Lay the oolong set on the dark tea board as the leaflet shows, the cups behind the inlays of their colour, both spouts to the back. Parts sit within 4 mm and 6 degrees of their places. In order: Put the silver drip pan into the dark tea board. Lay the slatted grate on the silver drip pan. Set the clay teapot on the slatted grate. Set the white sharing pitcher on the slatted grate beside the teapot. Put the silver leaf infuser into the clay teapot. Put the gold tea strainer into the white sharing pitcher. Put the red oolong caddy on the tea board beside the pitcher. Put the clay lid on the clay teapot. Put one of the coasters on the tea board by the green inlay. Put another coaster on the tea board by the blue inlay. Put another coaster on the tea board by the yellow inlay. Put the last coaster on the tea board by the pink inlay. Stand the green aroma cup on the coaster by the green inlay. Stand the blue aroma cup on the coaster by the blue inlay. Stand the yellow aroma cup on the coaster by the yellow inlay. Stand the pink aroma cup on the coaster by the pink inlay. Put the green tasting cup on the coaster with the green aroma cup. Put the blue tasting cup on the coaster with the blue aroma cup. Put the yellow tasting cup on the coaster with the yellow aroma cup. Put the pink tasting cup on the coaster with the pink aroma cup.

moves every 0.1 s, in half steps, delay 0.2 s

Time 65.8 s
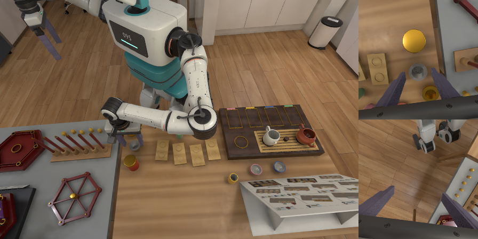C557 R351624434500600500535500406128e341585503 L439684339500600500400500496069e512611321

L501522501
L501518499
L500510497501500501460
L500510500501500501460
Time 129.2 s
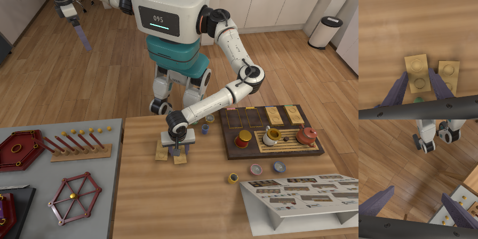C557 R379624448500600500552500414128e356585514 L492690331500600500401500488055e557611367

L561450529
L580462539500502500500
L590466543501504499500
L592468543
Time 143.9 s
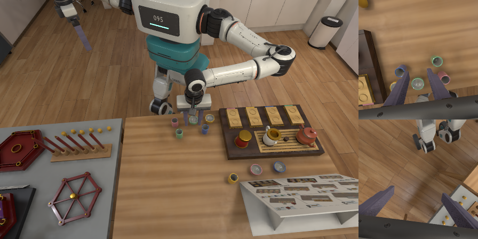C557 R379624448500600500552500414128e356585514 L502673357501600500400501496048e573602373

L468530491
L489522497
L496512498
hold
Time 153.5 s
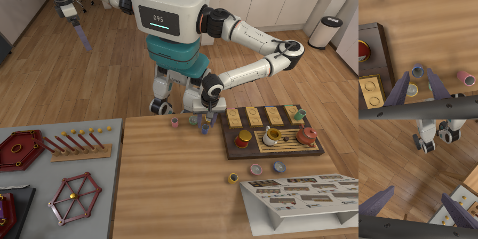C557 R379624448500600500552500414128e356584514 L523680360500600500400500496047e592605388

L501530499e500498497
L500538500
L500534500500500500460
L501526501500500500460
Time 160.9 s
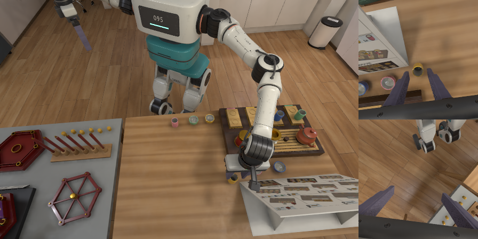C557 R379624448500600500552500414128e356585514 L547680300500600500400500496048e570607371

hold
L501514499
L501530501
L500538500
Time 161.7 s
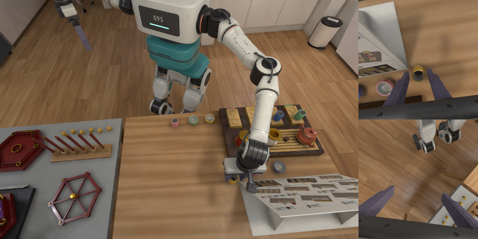C557 R379624448500600500552500414128e356585514 L547688300500600500400500496048e569610371

L500502500500500500467
hold
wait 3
L501486501
L503468506
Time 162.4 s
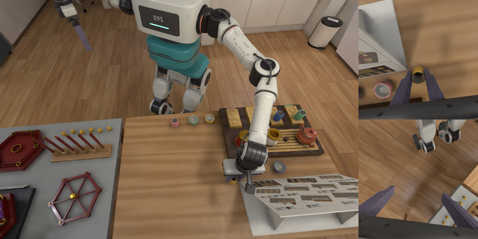C557 R379624448500600500552500414128e356585514 L547689300500600500400500496032e569610371

L509440516
L515422529
L523416541
L528418550
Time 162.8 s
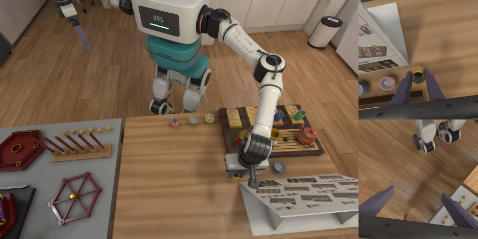C557 R379624448500600500552500414128e356585514 L549677304500600499400500496032e576606374

L531422556
L535432563
L540452574
L546474585
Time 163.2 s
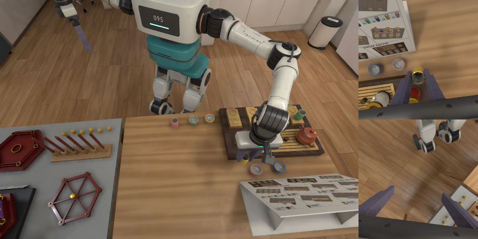C557 R379624448500600500552500414128e356585514 L556660316500600499400500496032e589601384

L549490591
L550498592
L550500592
Re500500500 L550502592e543510587
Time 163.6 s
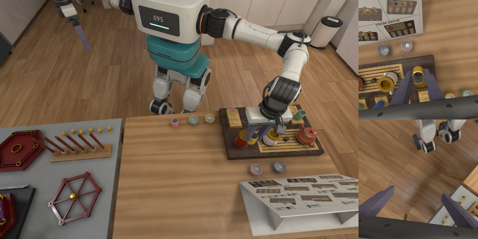C557 R379624448500600500552500414128e356585514 L567656335500600499400500496032e603602401

L552506591e536514588
L549514588e531514595
L544534579e522512588
L536550567
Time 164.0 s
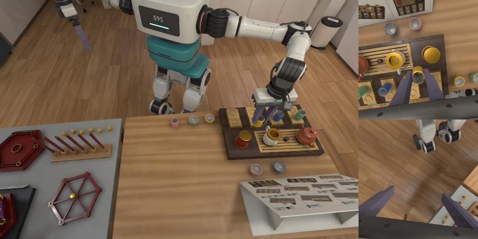C557 R379624448500600500552500414128e356585514 L578658355500600499400500496032e611604422

L527556551
L518554535
L512542519
L505526509
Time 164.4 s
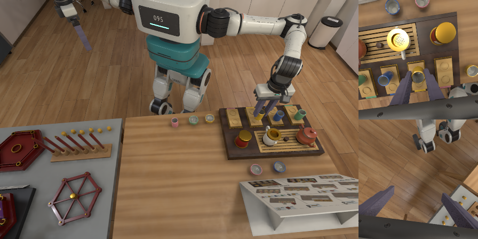C557 R379624448500600500552500414128e356585514 L584670367500600500400500496032e614605436

L501512504
hold
hold
hold
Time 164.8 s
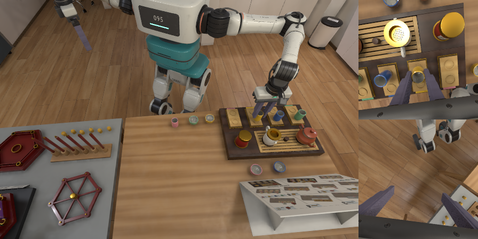C557 R379624448500600500552500414128e356585514 L585673368500600500400500496032e614605438

L501506499
L501512499
L499512499
L499510499500500500513
L500506500e500506500
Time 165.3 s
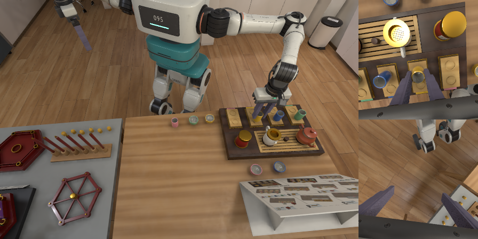C557 R379624448500600500552500414128e356585514 L585675368500600500400500496032e614605437

Le500510503
L500500500
hold
hold
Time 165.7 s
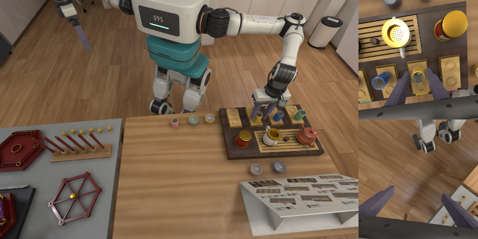C557 R379624448500600500552500414128e356584514 L585676368500600500400500496045e614606437

hold
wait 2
L500484500
L499468501
L487454501
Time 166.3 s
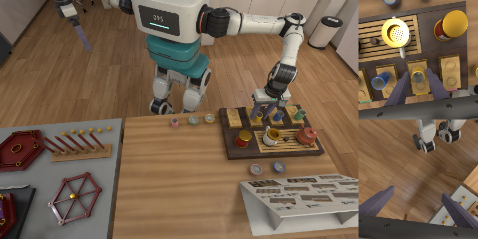C557 R379624448500600500552500414128e356584514 L585675368500600500400500496045e614606437

L473446500500500500503
L442452501
L416468502e496500453
L404486503e491498439
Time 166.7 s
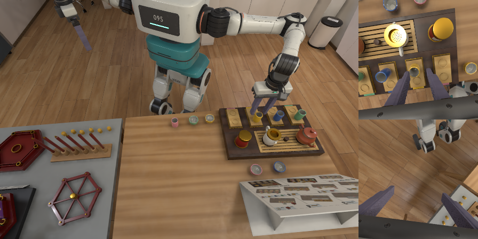C557 R379624448500600500552500414128e356584514 L578664368500600500400500496045e613605434

L399500501e487494431
L399510501e481496428
L401516503
L401516503
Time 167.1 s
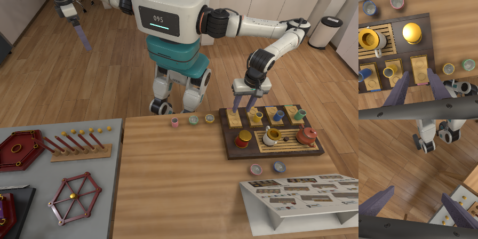C557 R379624448500600500552500414128e356585514 L556663369500600500400500496048e611604419

L399516504
L398516503
L399516501
L399516501
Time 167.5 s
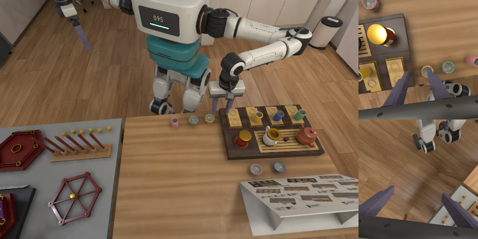C557 R379624448500600500552500414128e356585514 L533667369500600500400500496048e602602400

L401516503
L401516503
L399514501e412498428
L401516503e410498438
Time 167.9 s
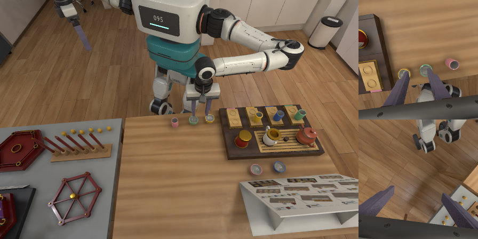C557 R379624448500600500552500414128e356585514 L511670370500600500400500496048e585602381

L405520502499500501500e409504450
L423528501e426510465
L442530501e445508477
L467528500e468508488
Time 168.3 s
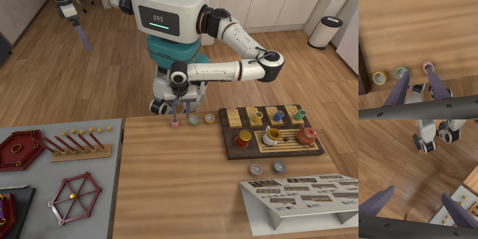C557 R379624448500600500552500414128e356585514 L492674370501600500400501496048e569603371

L486520499e489510497
L497510500
hold
hold
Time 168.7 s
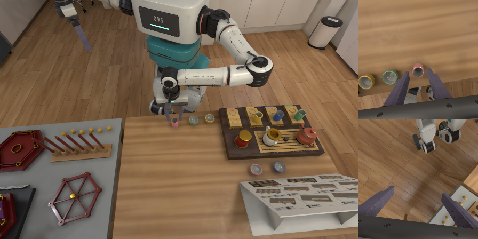C557 R379624448500600500552500414128e356585514 L486680370500600500400500496048e560605367

L500500500
L500502500
L500516500
L500530500
L500536500
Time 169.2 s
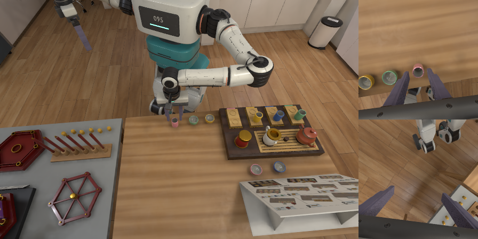C557 R379624448500600500552500414128e356585514 L486681370500600500400500496048e561606368

L500536500500500500460
L500526500500500500460
L500514500500500500460
L500506500500500500460
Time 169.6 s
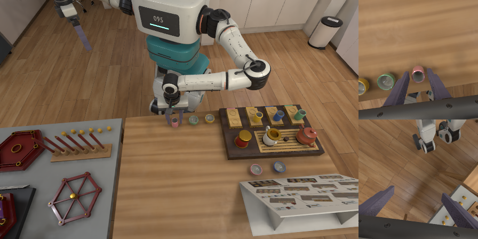C557 R379624448500600500552500414128e356585514 L486689370500600500400500496040e560609367

hold
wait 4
L500490500
L503472500
L514454498
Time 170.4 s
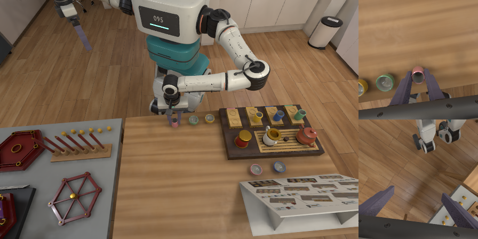C557 R379624448500600500552500414128e356585514 L486688371500600500400500496032e560609367

L533448498
L560454498
L584464498
L594470497
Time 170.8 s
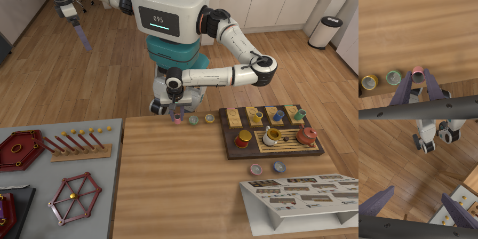C557 R379624448500600500552500414128e356585514 L494678370500600500400500496032e569605371

L595472495
L594472494
L595474495
L596474497
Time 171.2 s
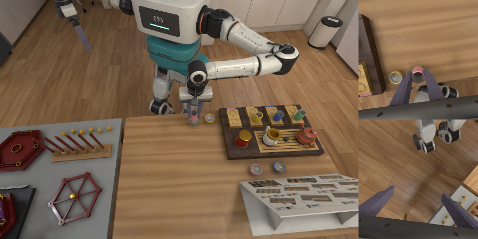C557 R379624448500600500552500414128e356585514 L512672369499600500400499496032e584603380

L596474497
L595480495
L597488494
L597500494
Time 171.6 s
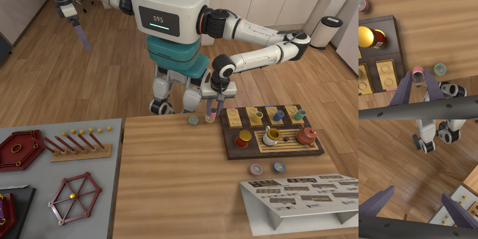C557 R379624448500600500552500414128e356585514 L536666368500600500400500496032e603603402

L592512495
Re500498500 L574524496e521508559
L554532497
L531528496
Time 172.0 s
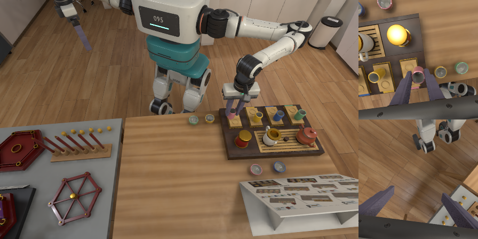C557 R379624448500600500552500414128e356585514 L556668367500600500400500496032e611604419

L513520499
L503510500
L501504501
hold
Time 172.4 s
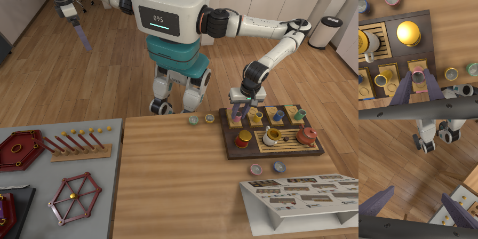C557 R379624448500600500552500414128e356585514 L560673367500600500400500496032e611604422

hold
L497506500
L497512500
L500512500
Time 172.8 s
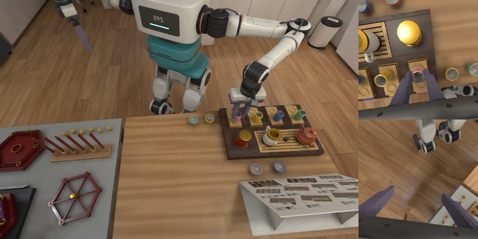C557 R379624448500600500552500414128e356585514 L560673367500600500400500496032e611604422

L501508499500500500512
L501506499
hold
hold
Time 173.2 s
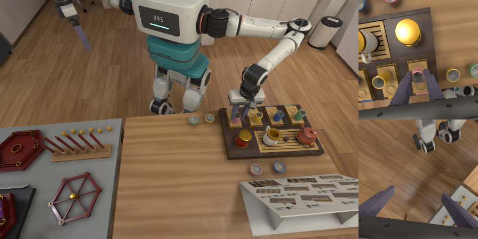C557 R379624448500600500552500414128e356585514 L560676367500600500400500496032e611603421

hold
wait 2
L500484500
L496466501
L484452503
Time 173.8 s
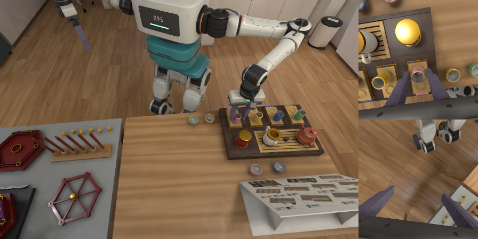C557 R379624448500600500552500414128e356585514 L560675367500600500400500496044e611603422

L467444505500500500517
L439454509
L413470514
L399490516
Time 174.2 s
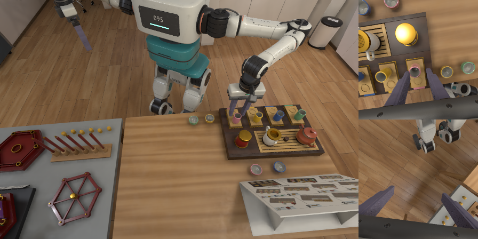C557 R379624448500600500552500414128e356585514 L555664368500600500400500496044e610603416

L397508517
L406532515
L413552514
Re500500500 L420564512e449502433
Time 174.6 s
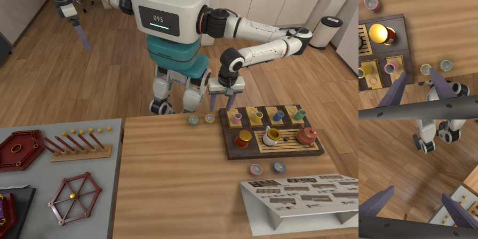C557 R379624448500600500552500414128e356585514 L533664371501600500400501496061e600602397

L427568511
L439560509
L451552509
L470538505
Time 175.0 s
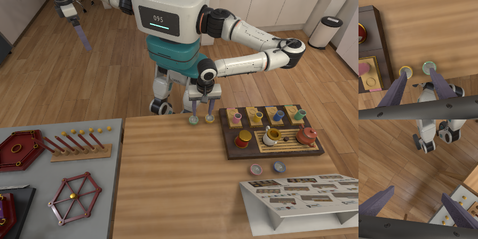C557 R379624448500600500552500414128e356585514 L516678374501600500400501496061e588604383

L486524502
L494512500
hold
hold
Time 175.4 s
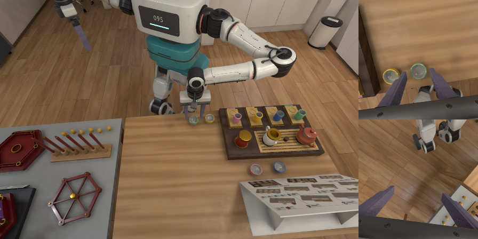C557 R379624448500600500552500414128e356585514 L510685375501600500400501496061e583606380

hold
L501514499
L501528499
L501530499
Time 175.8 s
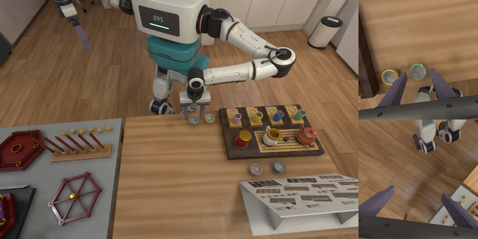C557 R379624448500600500552500414128e356585514 L510687375500600500400500496061e583607380

L500522500499500501460
L500516500499500501460
L500512500500500500460
L500506500
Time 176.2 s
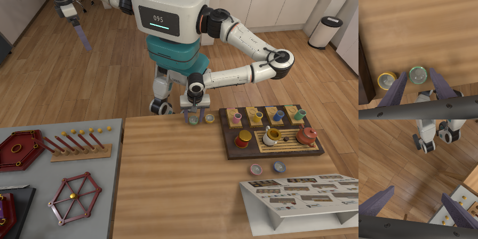C557 R379624448500600500552500414128e356585514 L510692375500600499400500496061e583608380

hold
L500500500500500500460
L500500500500500500490
L500500500500500500490
L500500500500500500490
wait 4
L500482500
L503464500
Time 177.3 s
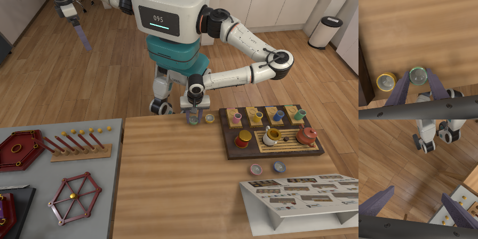C557 R379624448500600500552500414128e356585514 L510693375500600500400500496044e583609380

L523450501
L544442504
L566442505
L585442505
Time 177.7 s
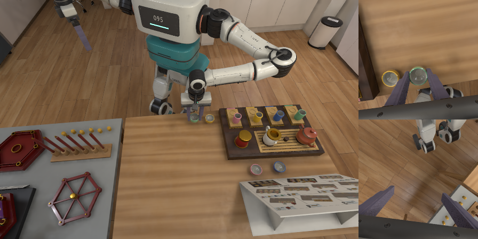C557 R379624448500600500552500414128e356585514 L512686375500600500400500496044e586606382

L592442507
L592444507
L593448505
L596454505e540508599
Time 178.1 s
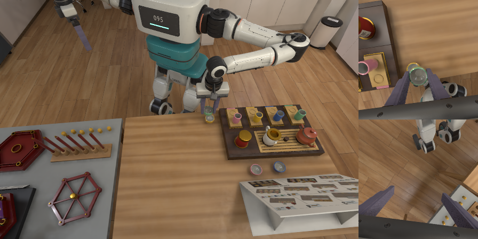C557 R379624448500600500552500414128e356585514 L532671376499600499400499496044e605602405

L600468507e534516601
L606484507
L607494506
L609500508
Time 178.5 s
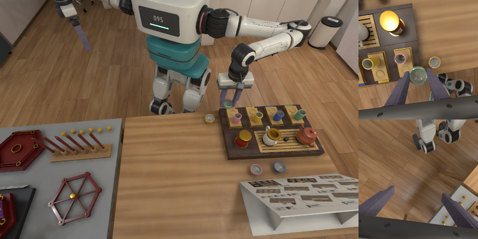C557 R379624448500600500552500414128e356584514 L553662378499600500400499496044e613605428

L610500506e503512581
L607500506e500498572
L607502506e497480559
L607500506e495486545
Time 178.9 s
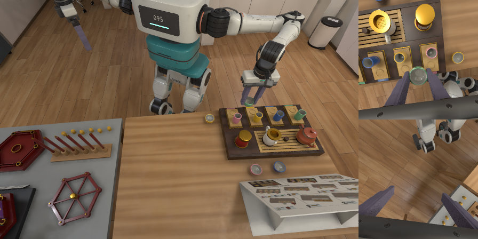C557 R379624448500600500552500414128e356585514 L578662379499600500400499496044e614606447

L607498506e495498537
L610502506
L607506506
L604510506
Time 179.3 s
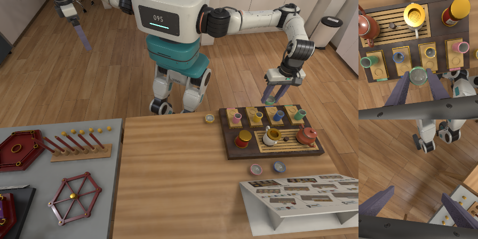C557 R379624448500600500552500414128e356585514 L602662381499600500400499496044e613604455

Re500500500 L602524506e499506501
L595538504e500512497
L571548501e500514494
L545552500
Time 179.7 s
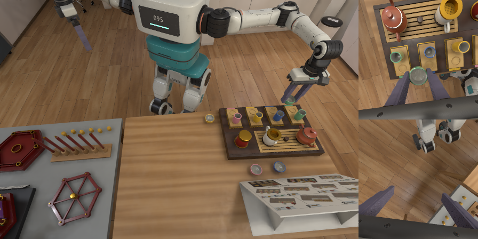C557 R379624448500600500552500414128e356585514 L625666383499600500400499496044e612605456

L523544498
L510530499
L503514500
hold
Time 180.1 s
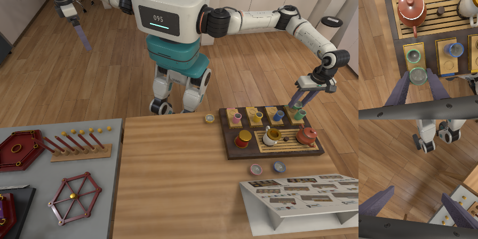C557 R379624448500600500552500414128e356585514 L634676383500600500400500496044e613607455

hold
hold
L500506500
L500512500
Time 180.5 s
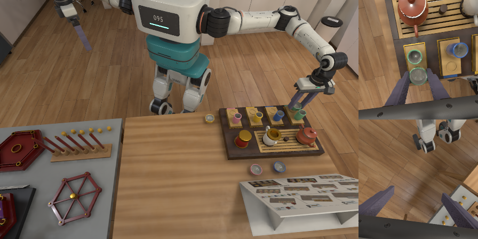C557 R379624448500600500552500414128e356585514 L635677383500600500400500496044e613607455

L499512499
L499510499500500500514
hold
L500502500
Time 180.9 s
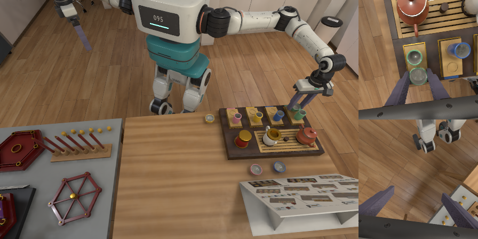C557 R379624448500600500552500414128e356585514 L634679383500600500400500496044e613607455

L500502500
hold
hold
hold
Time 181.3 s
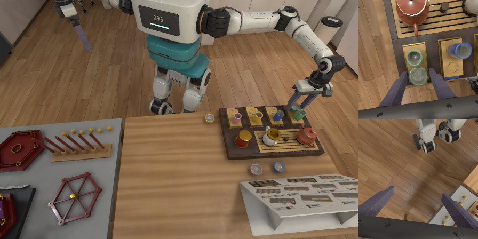C557 R379624448500600500552500414128e356585514 L634680383500600500400500496058e613607455

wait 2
L500482500
L499462499
L495446491e502492493
L488440478500500500503
L475450448
